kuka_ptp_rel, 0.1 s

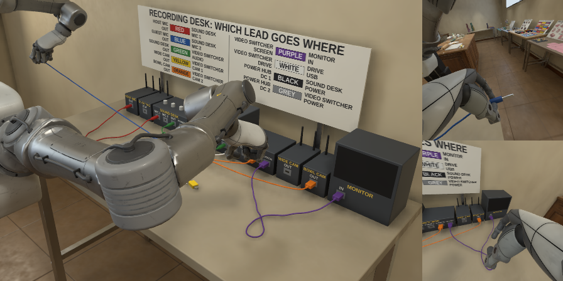R joints 124 119 -120 122 -105 55 -100, 500 -443 1092, 27 33 -91, 77 -64 0, 10, tips 17 32 122, 18 69 124, 7 47 80, -11 43 71. L joints 115 75 -136 64 -70 115 8, 506 589 1120, -7 42 -90, 99 15 0, 1, tips 18 -39 122, 20 -63 123, 7 -49 68, -11 -47 60. Torso joints 699. Base. Camera -236 -1012 1609, 65 61 -45, 68 -73 0

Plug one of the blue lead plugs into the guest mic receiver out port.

R: GRIP(9.8)
L: PTP_REL {A1 1.35, A2 -0.22, A3 0.21, A4 1.64, A5 -1.33, A6 0.01, A7 -0.29}
L: GRIP(0.0)
